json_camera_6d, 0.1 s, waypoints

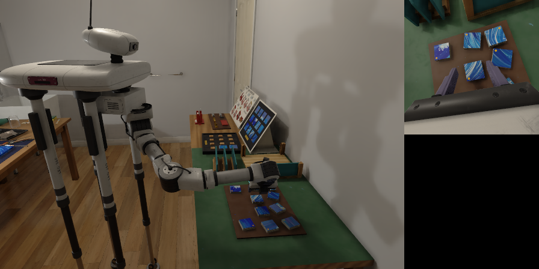R 250 246 1114, 1 49 87, 100 -2 1, 63. Base. Camera 725, -2 -93 -38
{"arm": {"position": [0.250, 0.246, 1.114], "rotation": [-0.023, -0.870, 0.493, 1.000, -0.024, 0.006], "gripper": 0.063}, "base": [0.000, 0.000, 0.000]}

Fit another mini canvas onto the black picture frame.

{"arm": {"position": [0.250, 0.249, 1.115], "rotation": [-0.034, -0.867, 0.497, 0.999, -0.031, 0.013], "gripper": 0.063}, "base": [0.001, 0.000, 0.000]}
